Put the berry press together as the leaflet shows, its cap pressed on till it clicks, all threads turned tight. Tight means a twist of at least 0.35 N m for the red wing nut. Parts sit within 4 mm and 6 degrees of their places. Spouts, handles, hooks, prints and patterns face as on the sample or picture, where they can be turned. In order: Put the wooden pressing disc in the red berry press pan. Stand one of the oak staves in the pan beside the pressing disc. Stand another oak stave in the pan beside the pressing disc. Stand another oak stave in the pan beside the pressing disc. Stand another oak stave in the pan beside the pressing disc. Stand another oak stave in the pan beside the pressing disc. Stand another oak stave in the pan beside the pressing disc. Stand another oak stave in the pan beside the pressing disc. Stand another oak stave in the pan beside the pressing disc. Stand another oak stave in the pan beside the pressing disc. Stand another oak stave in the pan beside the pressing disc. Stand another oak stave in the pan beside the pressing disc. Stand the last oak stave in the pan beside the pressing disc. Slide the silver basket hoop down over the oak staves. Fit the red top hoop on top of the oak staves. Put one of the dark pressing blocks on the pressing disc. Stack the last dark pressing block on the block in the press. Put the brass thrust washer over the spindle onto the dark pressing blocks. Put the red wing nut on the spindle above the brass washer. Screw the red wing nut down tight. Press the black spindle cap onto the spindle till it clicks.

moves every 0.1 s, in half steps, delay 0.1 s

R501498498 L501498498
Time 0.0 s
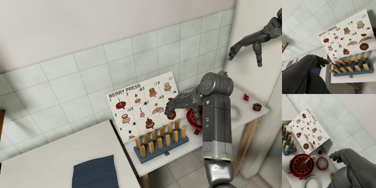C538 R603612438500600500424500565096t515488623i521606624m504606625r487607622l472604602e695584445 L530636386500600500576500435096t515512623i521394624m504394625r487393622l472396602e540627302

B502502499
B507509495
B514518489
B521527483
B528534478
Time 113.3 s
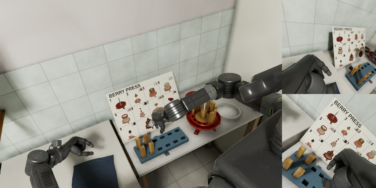C538 R501683408501600500452500588012t515528624i515566626m506543574r490540566l479539560e580639424 L428672381573567513518500402011t515472624i515434626m506457574r490460566l478461559e445638291

R460554459499512502500t500503500i501496500
R479546477t500505500i501493500e470522472
R495534492e488512487
R502516501t499504500i500493500
Rt499504500i500494500
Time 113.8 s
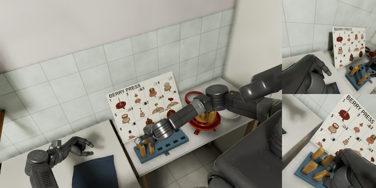C538 R494695400500600500458500591004t516532624i516560626m506544574r490540566l479539560e573644418 L428672381573567513518500402011t515472624i515434626m506457574r490460566l478461559e445638291

Rt500504500i501493500
R503498499t501503499i501495498
Rt501508497i502490496m500500498r500501498l500500498
Rt501514495i502486494m500500497r500500497
Rt501515495m500500497l501500497
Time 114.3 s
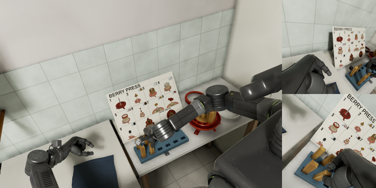C538 R494695400500600500458500591001t515533624i516556626m506544573r490540565l479539559e573644418 L428672381573567513518500402011t515472624i515434626m506457574r490460566l478461559e445638291

Rt501515495i502486494m500500497r500500497
Rt502515495m500500497r500500497l501501497
Rm500500497r500500497
Rm500500497r500500497l500500498
R503492499m500500497r500500497l500500498
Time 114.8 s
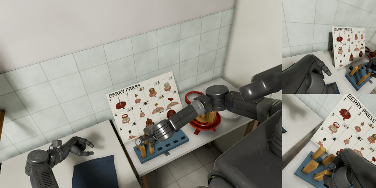C538 R494695400500600500458500591000t515534624i516556625m506544569r490540560l479540555e573644418 L428672381573567513518500402011t515472624i515434626m506457574r490460566l478461559e445638291

R503482499
R503468499m500500497r500501498l500501498
R503458499
R515452506500502500500
R537450516500508500500m500501498r499501499l500501499
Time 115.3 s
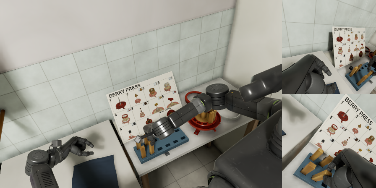C538 R494689400500600500458500591001t515534624i516556625m506544565r491541557l479541552e573641419 L428672381573567513518500402011t515472624i515434626m506457574r490460566l478461559e445638291

R562454528500512500500e537474531
R584458538500516500500e554452544
R596468545500520500500r500502499e565436548
R602478547500520500500e573432544
R603486545501520498500e576442537
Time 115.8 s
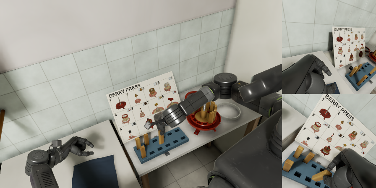C538 R512679409499600500470500595001t515534624i516556625m506545563r490542556l478542551e588630430 L428672381573567513518500402011t515472624i515434626m506457574r490460566l478461559e445638291

R603490545501520498500e579446529
R603492545498522499500e588458527
R602494547498520499500
R604498547499520497500
R604498547501520498500
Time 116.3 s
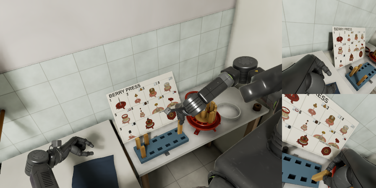C538 R537677420500600500487500599001t515534624i516556625m506545563r490543556l478542551e611622436 L428672381573567513518500402011t515472624i515434626m506457574r490460566l478461559e445638291

R603498545500520500500e602494502
R601498544500520500500e603492494 Le497492503
R597498543500520500500e600494489
R590500540501518498500
R570506530501512498500
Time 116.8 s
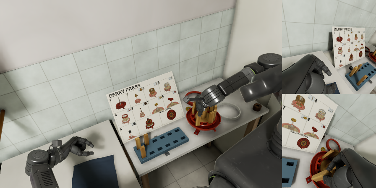C538 R562677432499600500504500600001t515534624i516556625m506545563r490543556l478542551e637621434 L428672381573567513518500402011t515472624i515434626m506457574r490460566l478461559e445637291

R539516517
R515518506500502500500
hold
hold
hold
